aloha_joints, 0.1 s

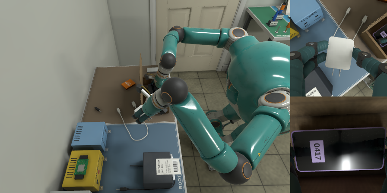R joints 119 41 -68 96 -103 95 -11, 558 0 34, 27 0 -96, 1 -100 1, 126, tips 0 -82 142, 12 81 142, -12 83 142. L joints 101 71 -21 92 -92 101 -85, 609 249 217, 41 -33 -85, -62 -79 0, 38, tips 0 30 145, 12 -24 147, -12 -26 146. Torso joints 306. Base. Camera 573 642 763, 4 -65 -76, -100 0 -5
[1.768, 1.244, -0.373, 1.612, -1.614, 1.754, -1.483, 0.30, 0.000, 0.030, 0.145, 0.012, -0.024, 0.147, -0.012, -0.026, 0.146, 2.082, 0.715, -1.180, 1.677, -1.801, 1.654, -0.189, 1.00, 0.000, -0.082, 0.142, 0.012, 0.081, 0.142, -0.012, 0.083, 0.142, 0.306, 0.000, 0.000, 0.000]

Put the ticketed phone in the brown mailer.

[1.768, 1.244, -0.373, 1.612, -1.614, 1.754, -1.483, 0.18, 0.000, 0.021, 0.143, 0.012, -0.018, 0.146, -0.012, -0.020, 0.145, 2.061, 0.714, -1.191, 1.685, -1.821, 1.637, -0.183, 1.00, 0.000, -0.069, 0.147, 0.012, 0.073, 0.146, -0.012, 0.070, 0.147, 0.306, 0.000, 0.000, 0.000]
